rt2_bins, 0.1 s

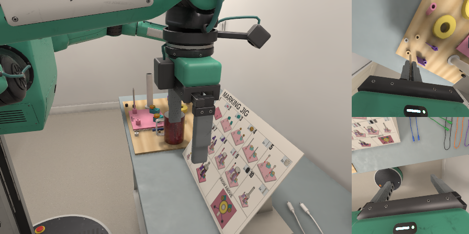R 425 -548 384, 0 0 -100, 0 -100 0, 110. L 744 443 145, 0 0 -100, -94 -33 0, 7. Base. Camera 313 -871 579, 26 86 -44, 96 -27 2

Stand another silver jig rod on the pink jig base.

0 128 128 128 128 128 128 0 118 119 135 128 128 128 255 128 128 128
